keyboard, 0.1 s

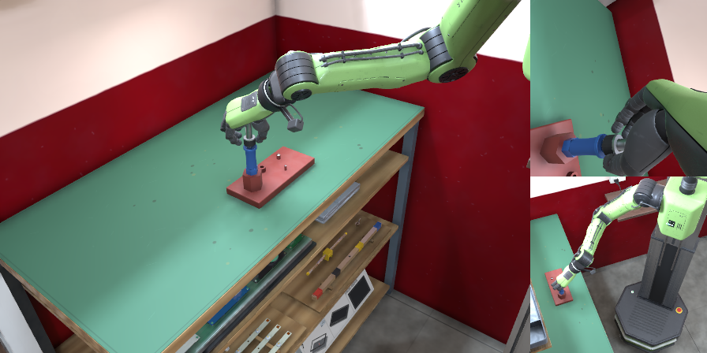R -63 531 888, 2 87 49, -100 0 5, 29, tips 15 25 125, 21 69 125, 4 69 125, -13 70 121. Base. Camera 680, -3 58 81, 100 5 0

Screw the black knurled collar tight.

> s1 i4 q10 j1 x10
